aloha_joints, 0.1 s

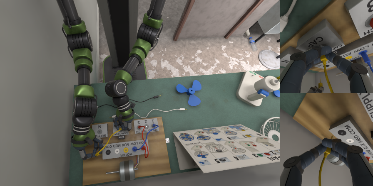R joints -6 18 85 149 42 67, 750 -172 113, 57 20 -80, -69 64 -33, 0, tips 0 -8 143, 12 0 144, -12 14 147. L joints -33 18 80 132 65 97, 652 -49 61, 47 -23 -85, 66 73 17, 0, tips 0 6 143, 12 1 142, -12 -14 147. Torso joints 613. Base. Camera 718 -8 776, -33 10 -94, 13 99 6
[-0.573, 0.318, 1.393, 2.305, 1.138, 1.694, 0.00, 0.000, 0.006, 0.143, 0.012, 0.001, 0.142, -0.012, -0.014, 0.147, -0.103, 0.313, 1.482, 2.593, 0.734, 1.171, 0.00, 0.000, -0.008, 0.143, 0.012, 0.000, 0.144, -0.012, 0.014, 0.147, 0.613, 0.000, 0.000, 0.000]

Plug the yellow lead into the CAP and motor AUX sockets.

[-0.575, 0.315, 1.392, 2.302, 1.139, 1.694, 0.00, 0.000, 0.004, 0.142, 0.012, 0.002, 0.142, -0.012, -0.011, 0.146, -0.103, 0.311, 1.484, 2.593, 0.734, 1.171, 0.00, 0.000, -0.003, 0.141, 0.012, -0.001, 0.143, -0.012, 0.003, 0.142, 0.613, 0.000, 0.000, 0.000]
